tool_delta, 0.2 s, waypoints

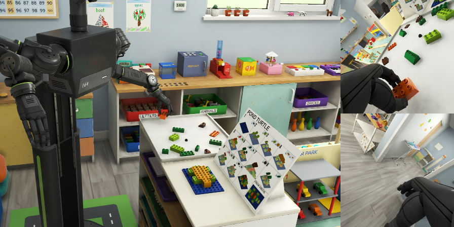R -340 488 924, 0 100 0, 63 0 -78, 81, tips 13 -10 103, 18 89 104, 3 90 105, -11 90 102, -24 88 86. L 7 850 1944, 0 100 0, -96 0 27, 27, tips 13 -21 104, 20 -60 105, 5 -60 105, -8 -35 48, -18 -35 43. Base. Camera 910, 2 40 92, 100 -5 0

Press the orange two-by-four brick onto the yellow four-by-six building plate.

R500500500500500500500t500500500 L509487493500500506485t503475491i498513497m499512497r500500499l501501500
